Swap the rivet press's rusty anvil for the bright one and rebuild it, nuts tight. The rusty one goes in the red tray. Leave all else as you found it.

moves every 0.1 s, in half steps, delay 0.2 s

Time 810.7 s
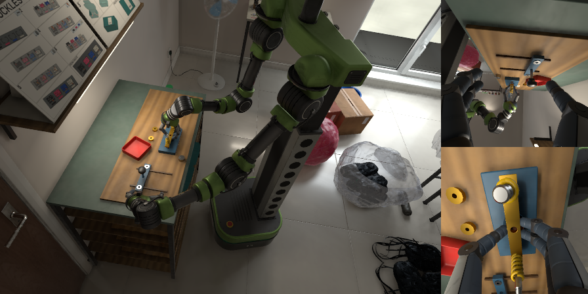C549 R464780505500600500599500486018t500482645i512516647m488516647e555746545 L450766406510570571401500514107t500563645i512439646m488439647e535724411

Rt500514494i500488495m500487495
hold
R502498502t500515494i500486495m500485494
R502484502
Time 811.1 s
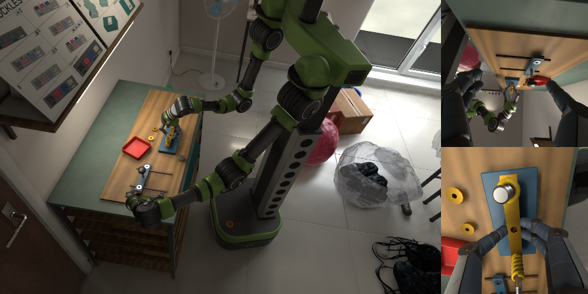C549 R464781505500600500599500486017t500482645i512516647m488516647e555746545 L450766406510570571401500514107t500563645i512439646m488439647e535724411

R500470502
R500450502
R500436502
R502424502
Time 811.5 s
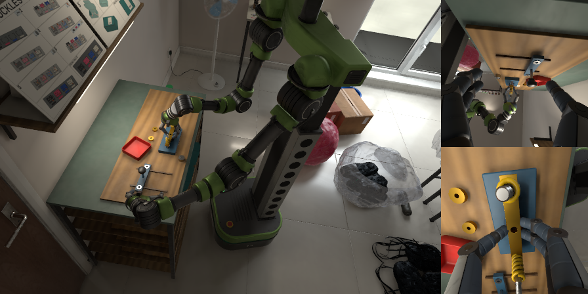C549 R464778505500600500599500486017t500482645i512516647m488516647e555746544 L450766406510570571401500514107t500563645i512439646m488439647e535724411

R502422502
R500418500
R502420498
R502432481
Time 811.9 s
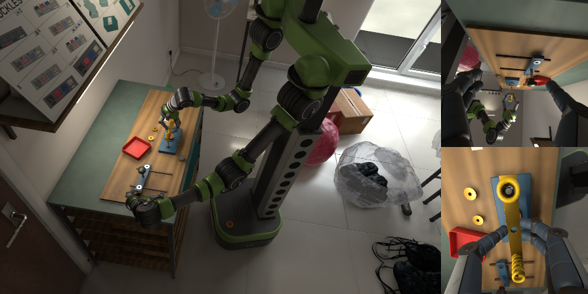C549 R464766505500600500599500486017t500482645i512516647m488516647e552745543 L450766406510570571401500514107t500563645i512439646m488439647e535724411

R501448457
R500468422
R498484394
R498498374
